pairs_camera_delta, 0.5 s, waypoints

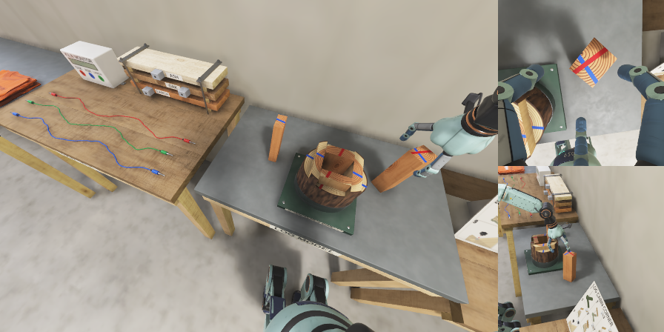R 483 -36 482, 22 31 93, 53 76 -38, 107, tips 0 -62 147, 53 31 147, -53 31 147. Base. Camera 1417, 0 -56 -83

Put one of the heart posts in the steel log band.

position x=+45 y=-5 z=+4 rotation rx=-9.3 ry=+1.8 rz=+11.7 grip=+1 thumb thumb_x=+0 thumb_y=+0 thumb_z=+0 index index_x=+0 index_y=+0 index_z=+0 middle middle_x=+0 middle_y=+0 middle_z=+0 | base forward=+0 left=+0 turn_left=+0.0
